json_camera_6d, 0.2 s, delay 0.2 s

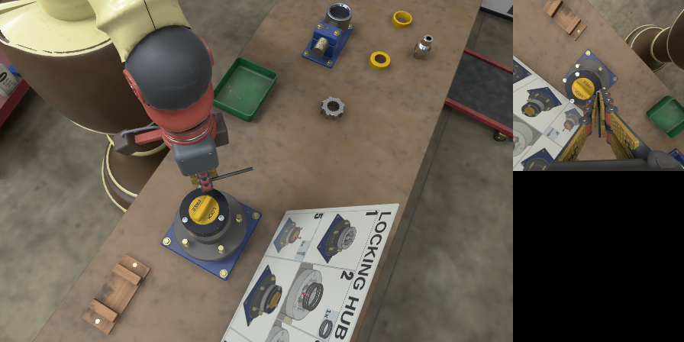R -88 16 586, -1 42 91, -30 -87 40, 4. Camera 726, 1 -40 -91
{"arm": {"position": [-0.088, 0.016, 0.586], "rotation": [-0.954, 0.267, -0.136, -0.300, -0.867, 0.398], "gripper": 0.004}}

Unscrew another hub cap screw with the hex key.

{"arm": {"position": [-0.093, 0.012, 0.589], "rotation": [-0.291, 0.869, -0.400, -0.957, -0.269, 0.112], "gripper": 0.000}}
